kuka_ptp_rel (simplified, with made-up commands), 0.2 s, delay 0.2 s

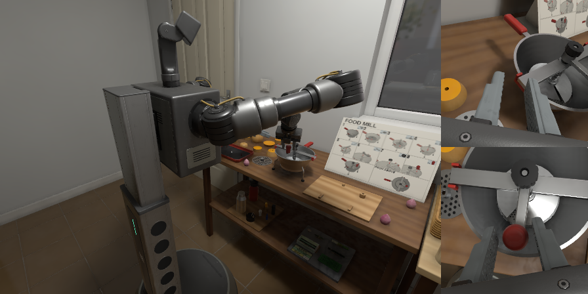R joints 107 34 -114 118 -54 -18 -35, 560 -170 171, 43 21 -88, 43 -90 -1, 39. L joints 92 23 -119 116 0 -53 -74, 588 -8 182, 73 -54 -42, -59 -80 0, 24. Torso joints 711. Base. Camera -323 -751 623, 56 72 -41, 78 -63 -2

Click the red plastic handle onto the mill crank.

R: PTP_REL {A1 3.64, A2 1.12, A3 1.40, A4 2.54, A5 -2.54, A6 2.87, A7 2.44}
L: PTP_REL {A1 0.03, A2 0.00, A3 0.01, A4 0.10, A5 -0.01, A6 -0.10, A7 0.00}
